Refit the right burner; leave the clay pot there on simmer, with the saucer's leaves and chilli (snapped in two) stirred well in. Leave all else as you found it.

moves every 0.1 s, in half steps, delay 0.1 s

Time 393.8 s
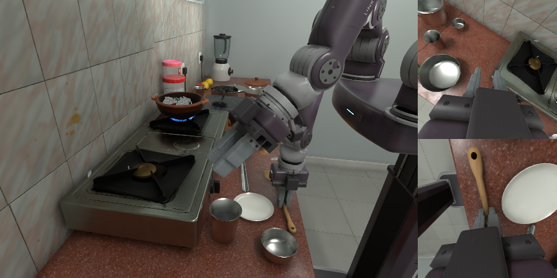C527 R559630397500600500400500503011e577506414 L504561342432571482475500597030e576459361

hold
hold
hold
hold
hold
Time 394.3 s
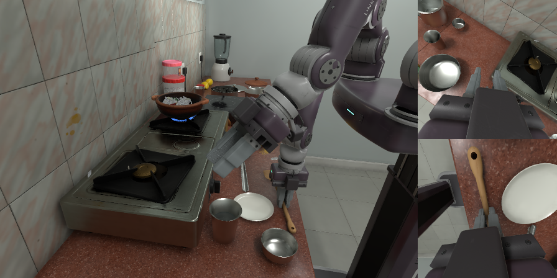C527 R559630397500600500400500503011e577506414 L504561342432571482475500597030e576459361

hold
hold
hold
hold
hold
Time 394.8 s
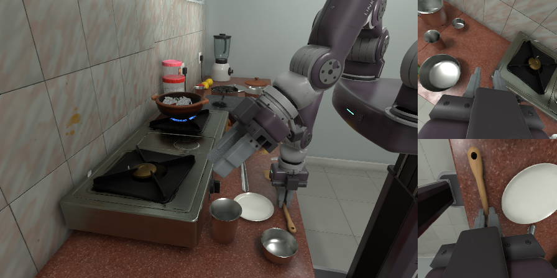C527 R559630397500600500400500503011e577506414 L504561342432571482475500597030e576459361

hold
hold
hold
R502500500500500500517
hold
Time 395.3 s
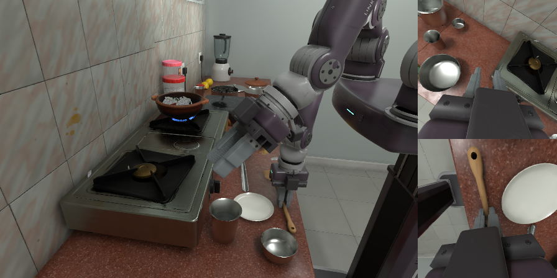C527 R559630397500600500400500503011e577506414 L504561342432571482475500597030e576459361

hold
hold
R504484503
R504458503
R505444509498508500500
